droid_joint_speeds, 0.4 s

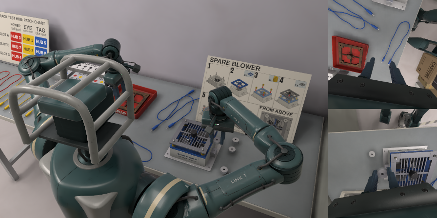R joints 103 36 -97 102 -80 88 -137, 451 -126 137, 1 1 -100, -39 92 1, 25. L joints 128 63 -107 115 -68 98 -27, 379 279 223, 0 0 -100, -98 -22 0, 42. Torso joints 365. Base. Camera -224 -486 968, 56 50 -66, 62 -78 -7

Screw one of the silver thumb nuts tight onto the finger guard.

[0.03, -0.15, 0.18, 0.18, 0.08, 0.10, -0.69, 0.86, 0.00, 0.00, 0.00, 0.00, 0.00, 0.00, 0.00, 0.62, 0.000, 0.000, 0.000, 0.000]
